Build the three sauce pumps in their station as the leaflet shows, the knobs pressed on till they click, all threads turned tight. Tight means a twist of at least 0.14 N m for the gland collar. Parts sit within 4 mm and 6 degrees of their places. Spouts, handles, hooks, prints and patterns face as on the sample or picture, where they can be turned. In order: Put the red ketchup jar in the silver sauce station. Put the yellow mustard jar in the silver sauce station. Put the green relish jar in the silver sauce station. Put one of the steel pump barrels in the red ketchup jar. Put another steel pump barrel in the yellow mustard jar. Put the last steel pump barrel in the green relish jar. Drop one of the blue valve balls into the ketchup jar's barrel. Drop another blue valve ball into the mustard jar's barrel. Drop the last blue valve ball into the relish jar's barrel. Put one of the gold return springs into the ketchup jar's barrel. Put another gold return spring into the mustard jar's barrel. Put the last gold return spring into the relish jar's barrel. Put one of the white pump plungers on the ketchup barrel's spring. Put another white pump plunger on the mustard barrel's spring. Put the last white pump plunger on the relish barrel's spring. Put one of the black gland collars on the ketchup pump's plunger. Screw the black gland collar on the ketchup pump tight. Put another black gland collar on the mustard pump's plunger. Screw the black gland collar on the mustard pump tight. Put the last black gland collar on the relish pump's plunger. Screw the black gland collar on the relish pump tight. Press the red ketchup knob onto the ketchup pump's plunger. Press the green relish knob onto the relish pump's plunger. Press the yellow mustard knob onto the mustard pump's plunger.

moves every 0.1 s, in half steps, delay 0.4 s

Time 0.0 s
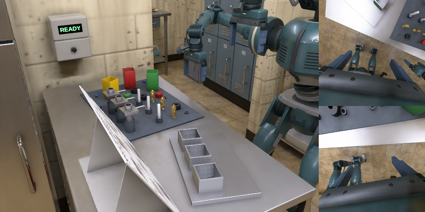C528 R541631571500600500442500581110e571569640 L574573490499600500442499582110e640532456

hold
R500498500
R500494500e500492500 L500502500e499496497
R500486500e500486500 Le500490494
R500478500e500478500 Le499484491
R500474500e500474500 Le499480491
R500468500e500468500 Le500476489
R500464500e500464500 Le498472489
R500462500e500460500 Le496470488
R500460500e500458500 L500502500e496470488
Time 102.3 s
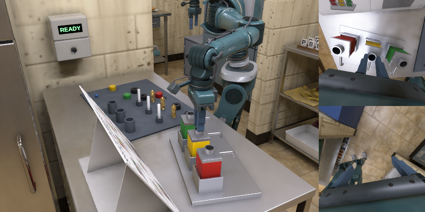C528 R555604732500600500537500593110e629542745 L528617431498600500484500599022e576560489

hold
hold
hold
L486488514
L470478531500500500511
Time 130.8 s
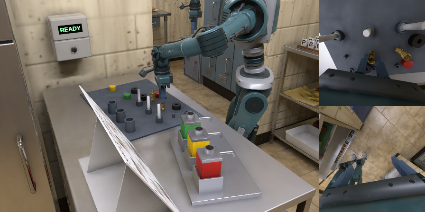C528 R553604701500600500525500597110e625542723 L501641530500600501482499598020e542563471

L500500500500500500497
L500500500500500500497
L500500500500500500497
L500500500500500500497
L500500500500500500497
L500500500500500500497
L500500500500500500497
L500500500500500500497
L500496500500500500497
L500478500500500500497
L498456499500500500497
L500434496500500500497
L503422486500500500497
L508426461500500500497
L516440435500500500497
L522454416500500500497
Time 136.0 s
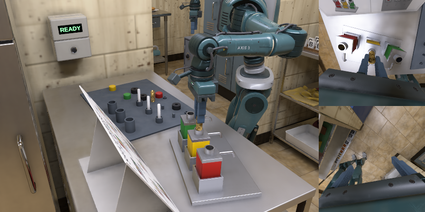C528 R553604701500600500525500597110e625542723 L528610431498600500484500599018e598561461

L500512500500500500497
L500510500500500500497
L500510500500500500497
L502512501500500500497
L502512501500500500497
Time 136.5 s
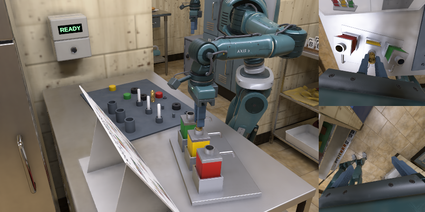C528 R553604701500600500525500597110e625542723 L528614431499600500484500599018e598561461

L500510500500500500497
hold
hold
L500500500500500500497
L500500500500500500497
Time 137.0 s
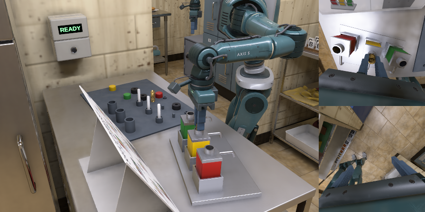C528 R553604701500600500525500597110e625542723 L528616431498600500484500599018e598562461

L500500500500500500508
hold
hold
hold
hold
hold
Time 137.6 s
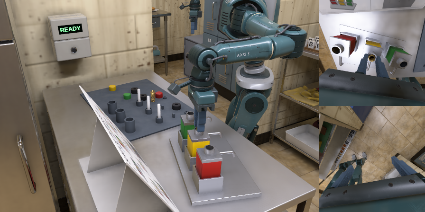C528 R553604701500600500525500597110e625542723 L528617431498600500483500599026e598562461

L495488518
L487476539500500500511
L478474568e502506501
L470482589
L466488600
L466494605
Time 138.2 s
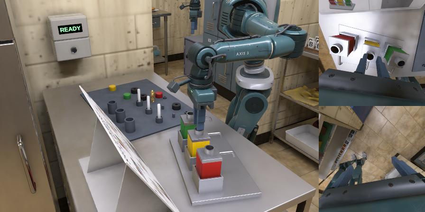C528 R553604701500600500525500597110e625542723 L528615433498600500484500599026e598562461

L466498605
L466502605
L466508605e456504496
L467514603
L465520602
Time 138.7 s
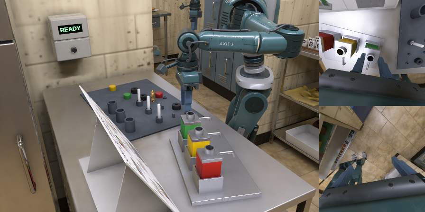C528 R553604701500600500525500597110e625542723 L520611458499600500483500599037e596561460

L468524601503498499500
L468528601
L468528601
L468528601
L466528600
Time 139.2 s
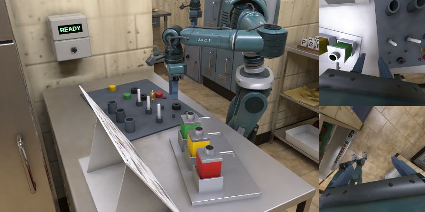C528 R553604701500600500525500597110e625542723 L510615486499600500483500599037e583560459

L468528601
L468528601
L468528601
L466528600
L467528599e410502561
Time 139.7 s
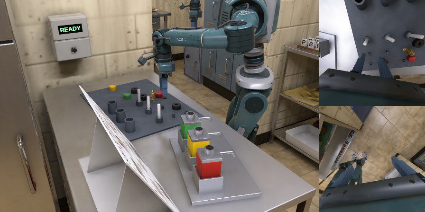C528 R553604701500600500525500597110e625542723 L502622513500600501483499598037e561558463

L469526595
L474520577
L483516555
L491508527
hold
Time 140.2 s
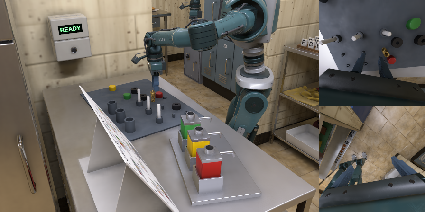C528 R553604701500600500525500597110e625542723 L493630540500600501482499598037e535559476

hold
hold
hold
L500520500
L500540500
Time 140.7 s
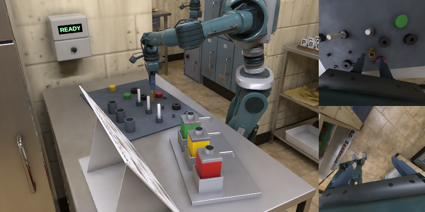C528 R553604701500600500525500597110e625542723 L490633550500600501482499598037e525560485

L500544500
L500534500
L501518498
hold
hold
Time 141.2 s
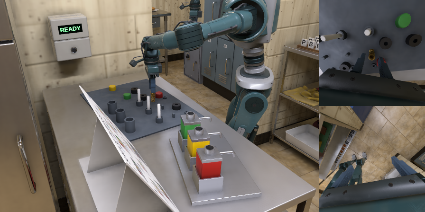C528 R553604701500600500525500597110e625542723 L490638550500600501482499598037e525562486

L500500500500500500478
hold
hold
hold
hold
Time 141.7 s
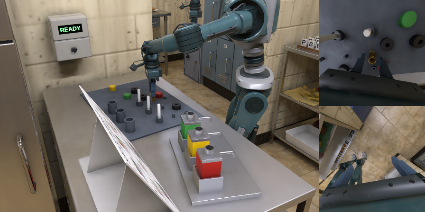C528 R553604701500600500525500597110e625542723 L490641549500600501483499598037e525563486

hold
L500500500500500500497
L500500500500500500497
L500500500500500500497
L500500500500500500497
L500500500500500500497
L500500500500500500497
L500500500500500500497
L500500500500500500497
L500500500500500500497
L500500500500500500497
L500496500500500500497
L500478500500500500497
L500454500500500500497
L499432497500500500497e505470491
L501420494
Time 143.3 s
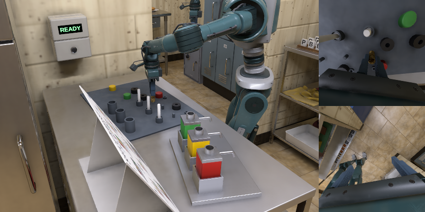C528 R553604701500600500525500597110e625542723 L490641549500600501483499598018e525563486

L509426475
L519442451
L525460427500500500497
L533472410500500500497
L534478404498500499497
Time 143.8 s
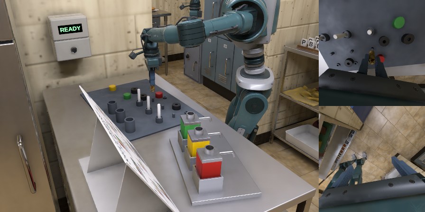C528 R553604701500600500525500597110e625543723 L490626548499600501483499598018e526558484

L537480403498500499497
L537482403500500500497
L535480402500502500497
L535480402498502499497
L535480402498500499497
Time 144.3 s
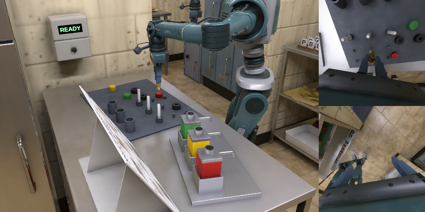C528 R553604701500600500525500597110e625543723 L498617527499600501483499598018e544557470

L535482402498500499497
L535482402500500500497
L537482403500500500497
L537480403498500499497e566516501
L535480402498500499497
